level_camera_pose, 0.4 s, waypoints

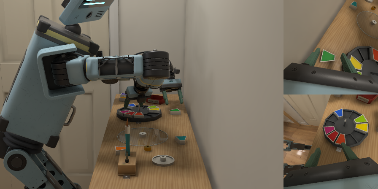R -39 523 1781, -26 77 58, 91 -1 42, 68. L 165 556 1942, 17 76 -63, -96 0 -27, 68. Base. Camera 621, 0 26 97, 100 0 0
R490631695474577558591499542068 L541639735517576437404500473068 B500500500

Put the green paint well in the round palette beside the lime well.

L542649736518576438404501473068
